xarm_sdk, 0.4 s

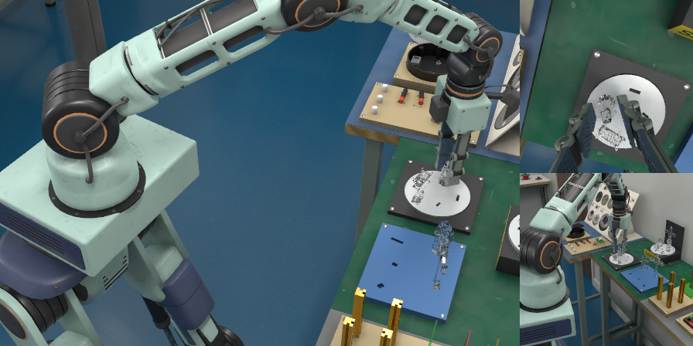R 426 485 50, 0 0 -100, 72 -69 0, 34. Base. Camera 731 -580 1034, -41 60 -69, 83 55 -2
arm.set_servo_cartesian([426.1, 484.9, 49.7, -179.9, -0.1, 46.3])
arm.set_gripper_position(206)
base.move(0.0, 0.0, 0.0)

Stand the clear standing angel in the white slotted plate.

arm.set_servo_cartesian([427.0, 481.9, 68.4, -179.9, -0.2, 46.8])
arm.set_gripper_position(207)
